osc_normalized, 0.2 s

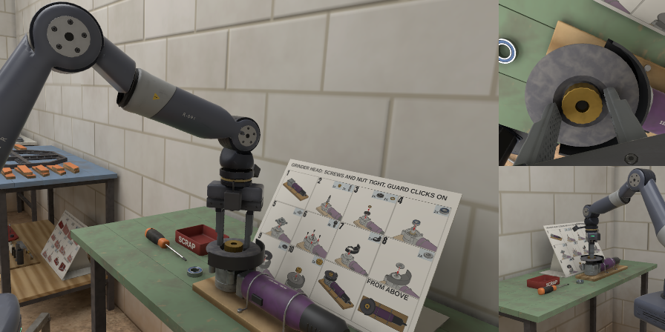R 572 100 120, 1 -1 -100, 90 -44 1, 46. Camera 348 -617 411, 32 93 -17, 95 -32 6

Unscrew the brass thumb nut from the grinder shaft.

[0.000, -0.001, -0.004, 0.002, -0.001, -0.089, 0.89]
